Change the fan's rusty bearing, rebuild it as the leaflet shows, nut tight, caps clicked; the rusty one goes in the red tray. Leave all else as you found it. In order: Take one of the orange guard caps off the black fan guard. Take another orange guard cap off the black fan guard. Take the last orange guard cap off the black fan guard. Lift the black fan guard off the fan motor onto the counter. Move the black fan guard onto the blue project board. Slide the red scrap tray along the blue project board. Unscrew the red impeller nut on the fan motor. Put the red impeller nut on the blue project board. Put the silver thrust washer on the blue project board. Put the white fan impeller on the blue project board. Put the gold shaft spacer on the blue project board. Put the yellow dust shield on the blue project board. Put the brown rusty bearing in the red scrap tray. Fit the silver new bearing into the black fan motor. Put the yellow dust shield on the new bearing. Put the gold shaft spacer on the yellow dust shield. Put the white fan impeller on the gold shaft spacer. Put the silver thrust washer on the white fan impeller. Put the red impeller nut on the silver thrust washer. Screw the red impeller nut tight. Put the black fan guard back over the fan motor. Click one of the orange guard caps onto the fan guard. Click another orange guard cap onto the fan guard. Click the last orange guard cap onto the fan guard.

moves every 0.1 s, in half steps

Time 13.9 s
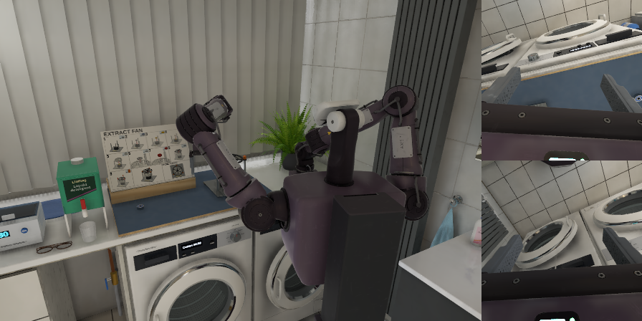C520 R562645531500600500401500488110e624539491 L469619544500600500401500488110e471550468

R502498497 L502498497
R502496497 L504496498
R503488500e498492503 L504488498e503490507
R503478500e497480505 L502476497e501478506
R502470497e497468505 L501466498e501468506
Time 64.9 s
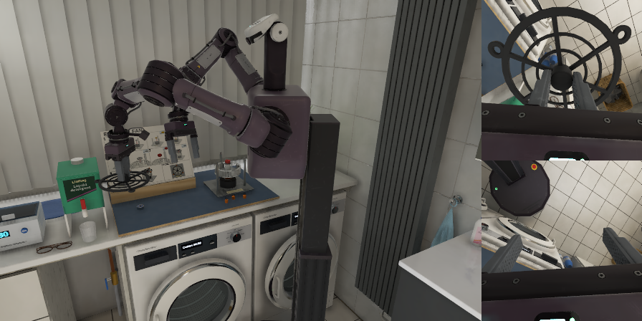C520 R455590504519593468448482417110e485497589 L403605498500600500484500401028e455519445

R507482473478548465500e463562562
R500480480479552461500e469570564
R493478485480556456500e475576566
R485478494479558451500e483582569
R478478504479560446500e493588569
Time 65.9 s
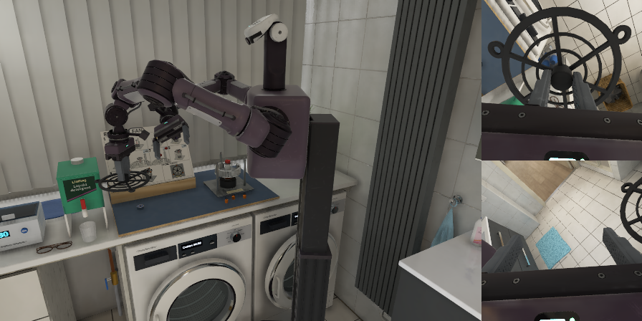C520 R441583509518547413417555512110e485541626 L403604498500600500484500401028e455519445

R449528582487566422500e562572551
R454538595488566420500e573560542
R461548607489566419500e578552538
R468556617489566419500e583540532
R480564628489566419500e590522525
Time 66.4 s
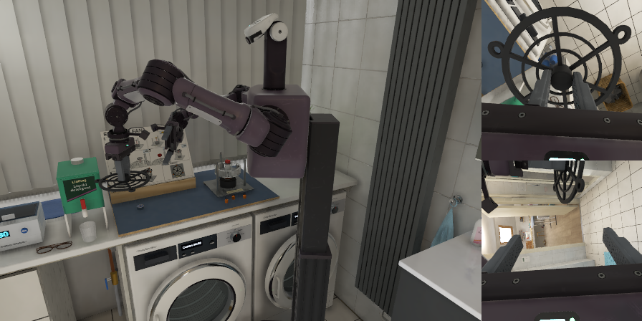C520 R428595538488533406497594533110e508557638 L403604498500600500484500401028e455519445

R493568635488564420500e588508518
R505570638490564421500
R518568643492564425500
R533564644492564428500e580470501
R542558641493564431500e571456494
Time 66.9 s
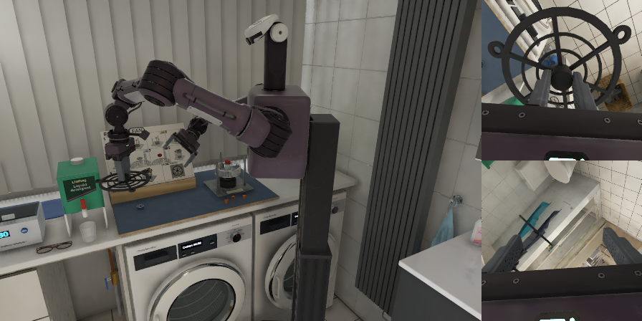C520 R431614578459544420574568500110e534554641 L403604498500600500484500401028e455519445

R550550636495562438500e559444490
R558540632497560442500e549438486
R563526626498558444500e540436482
R563516618499556450500e527434480
R563508608502554455500e519434477
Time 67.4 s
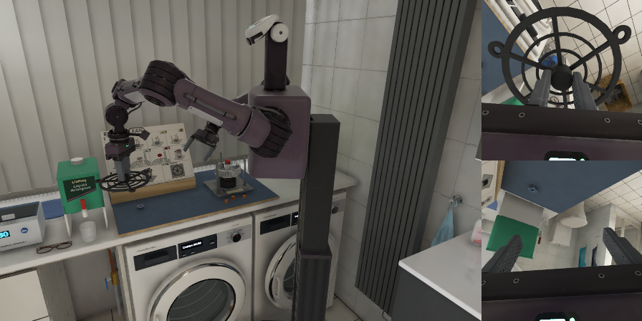C520 R447624615450567445584521449110e548535636 L403604498500600500484500401028e455520445

R560498599503552461500e510434475
R555492588503548465500e501436474
R549486579505544469500e491440474
R545482569507540473500e489444475
R539478559507536476500e484448474
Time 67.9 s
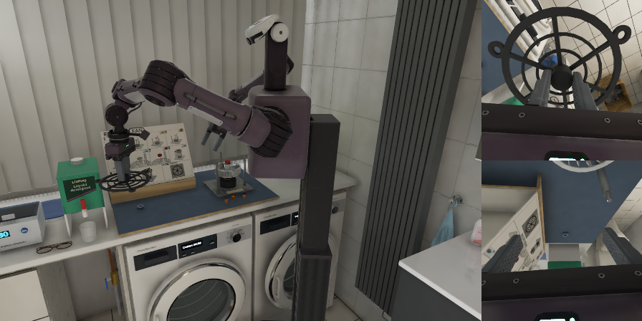C520 R461622640456585470556500417110e549517628 L403604498500600500484500401028e455519445

R533476550508532479500e480456476
R526476543507528483500e480462481
R522478535506524487500e478466482
R517482527505520489500e479474485
R513484519506516492500e482480487
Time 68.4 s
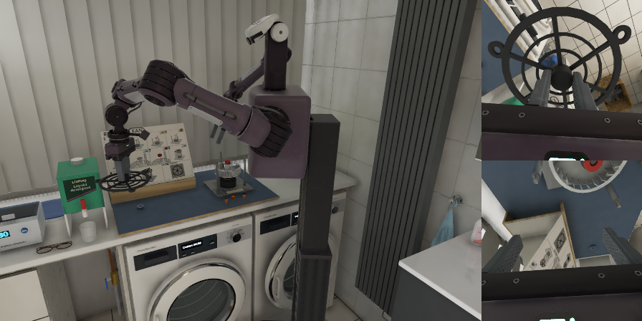C520 R467616652464592486532498405110e545506622 L403605498500600500484500401028e455520445

R511486515505512493500e484484491
R509488509503508495500e486490495
R505492503502504497500e490496497
R503496500
hold
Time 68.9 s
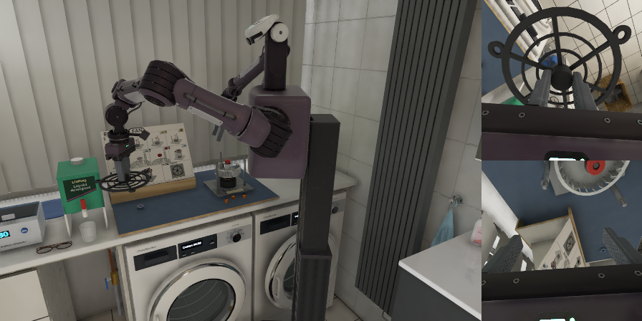C520 R468614654467594491525500403110e543503619 L403605498500600500484500401028e455520445

hold
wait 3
R503496495
R505496493
hold
hold
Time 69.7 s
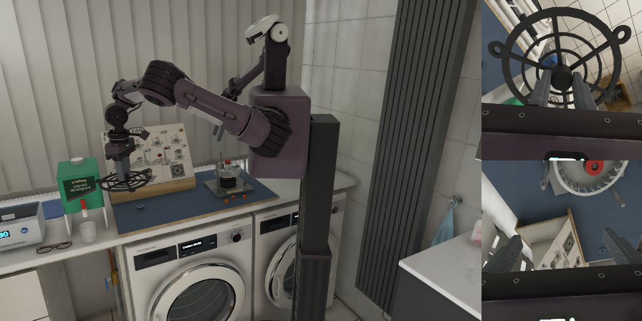C520 R469614654467594491526500403110e543503619 L403604498500600500484500401028e455520445

R492510521499496504500
R480524545497490510500
R470540562494484515500
R463550572494482518500
R465558571493484520500
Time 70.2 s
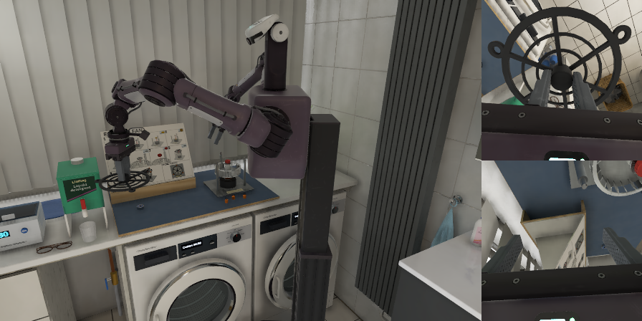C520 R461624669458589482538499407110e538515630 L403604498500600500484500401028e455520445

R467566560492486521500
R473576542493490524500
R474586523491494526500
R467588501491498523500
R456586486492500521500
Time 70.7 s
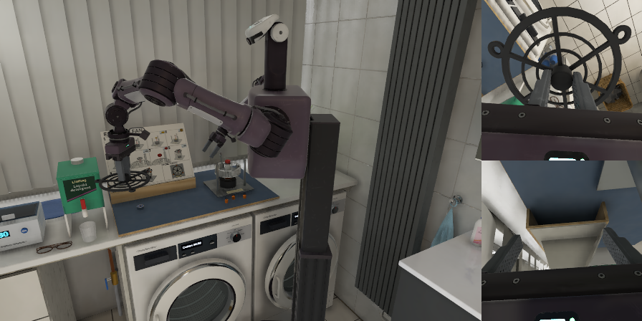C520 R453645678443577472544500410110e533545641 L403604498500600500484500401028e455520445

R447584477492500519500
R447582475493502517500
R456572476495502514500
R465558477497500510500
R472542480497500508500
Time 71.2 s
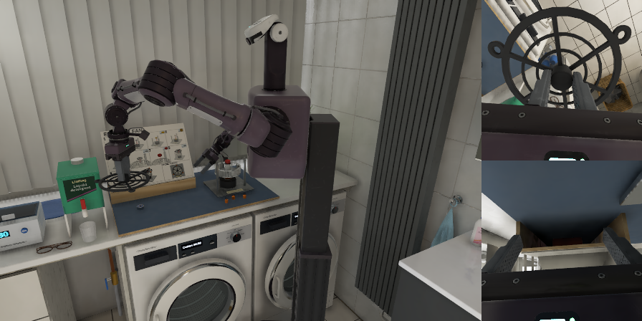C520 R439668672433566466545500411110e525572639 L403605498500600500484500401028e455520445

R482530484498502506500
R490514490
hold
hold
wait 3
R505496496
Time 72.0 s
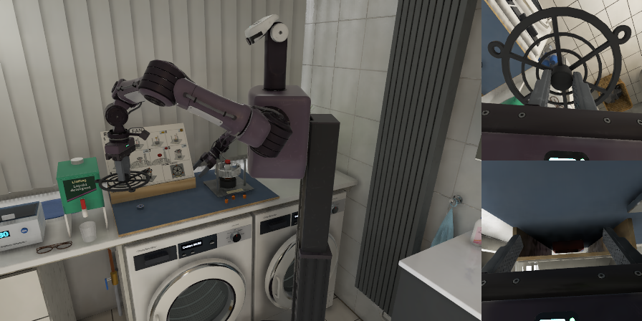C520 R436671671431564467544500410110e522578637 L403604498500600500484500401028e455520445

R507496497
hold
hold
hold
R504468498
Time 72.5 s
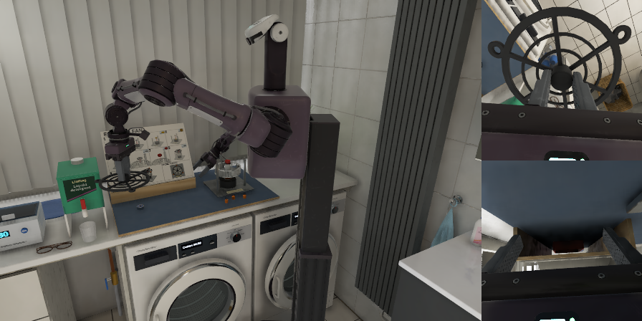C520 R437670671431564466544500410110e523578637 L403604498500600500484500401028e455520445

R507438497
R512412501
R513396499
R513388499
R515390496500500497500
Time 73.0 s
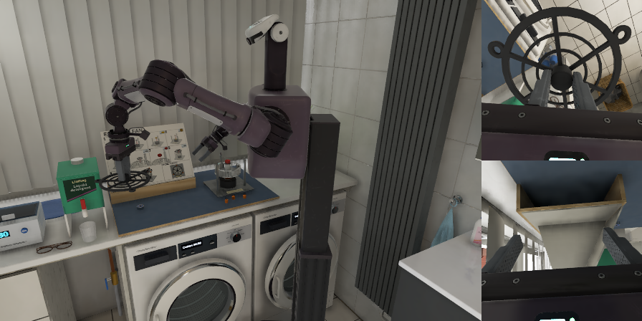C520 R439645672431565467543500410110e530556641 L403604498500600500484500401028e455520445

R523396489503506485500
R529402479510514473500
R539412469513520460500
R546424459515524452500
R550436447516524450500
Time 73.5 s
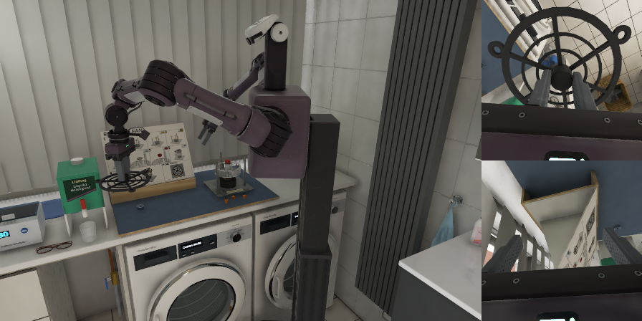C520 R448621665453587486526499403110e532519632 L403604498500600500484500401028e455520445

R550444437515522452500
R545454424510518458500e488432447
R538466409507516463500e504466471
R529472400505512469500e510492493
R519474398504510473500e506508509
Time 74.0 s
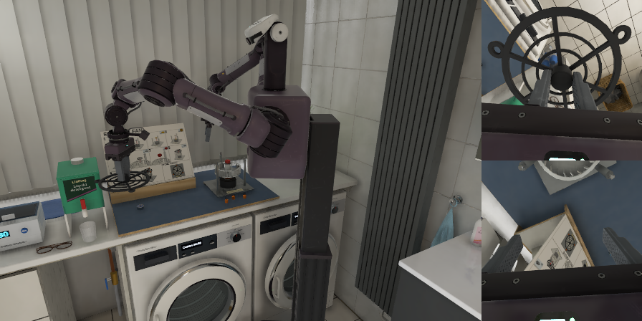C520 R458610642484599500510501401110e533502620 L403604498500600500484500401028e455519445

R509478394502510480500e492516514
R503484389500508483500e481522520
R498488388500506486500e467516516
R496490392498504489500e456502503
R495492401496502492500
